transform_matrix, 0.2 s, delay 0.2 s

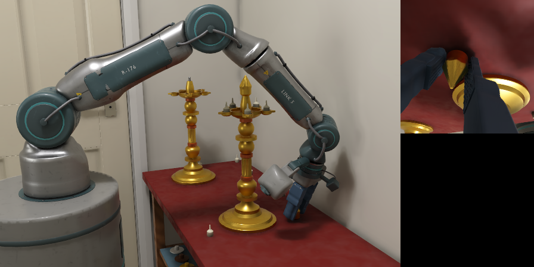R 614 -99 24, -15 32 -94, -91 -42 0, 30. Base. Camera -44 -1101 520, 36 90 -22, 92 -38 -3
matrix: 0.391 -0.908 -0.150 0.614 -0.852 -0.418 0.316 -0.099 -0.350 0.004 -0.937 0.024; gripper: 0.030
base: 0.000 0.000 0.000

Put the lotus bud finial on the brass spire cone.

matrix: 0.437 -0.891 -0.124 0.616 -0.839 -0.454 0.301 -0.106 -0.325 -0.027 -0.945 0.113; gripper: 0.020
